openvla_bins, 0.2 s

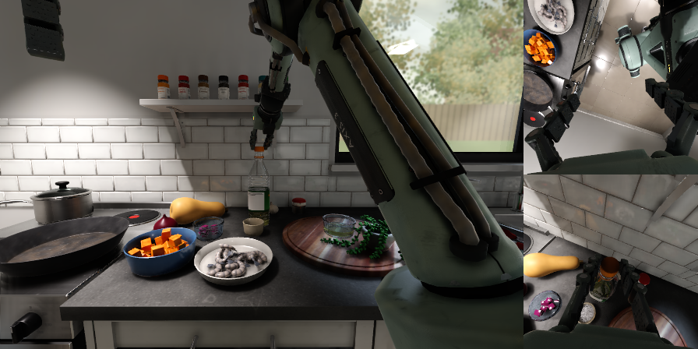R -8 -109 736, -18 46 87, 98 -3 22, 35. L -162 -102 139, 0 99 13, 60 11 -80, 116. Camera 291, 0 -99 -13

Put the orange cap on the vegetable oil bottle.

128 131 129 128 128 128 0 128 128 128 128 128 128 255
